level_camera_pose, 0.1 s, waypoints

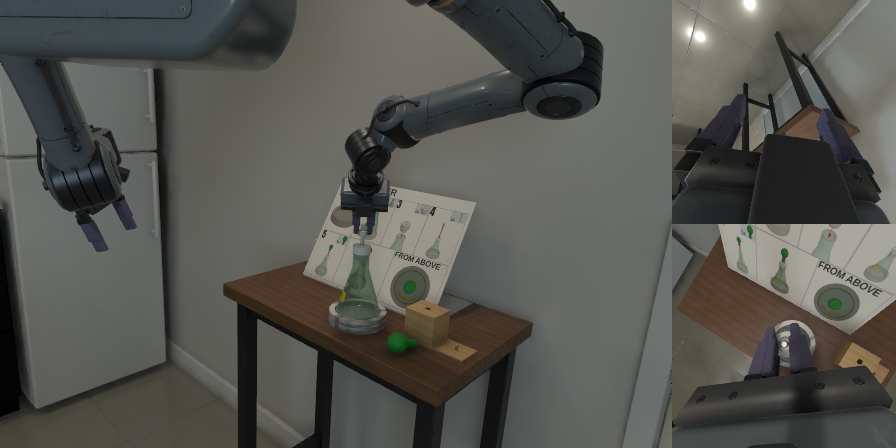R 71 263 1024, 4 82 56, 100 0 -7, 18. L -496 329 1096, 32 93 17, 25 -25 93, 94. Base. Camera 1343, 1 25 97, 100 -5 0
R518566506504582556600500493018 L376582524532593517525475593094 B500500500

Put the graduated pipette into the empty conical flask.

R518569506504583556600500492010
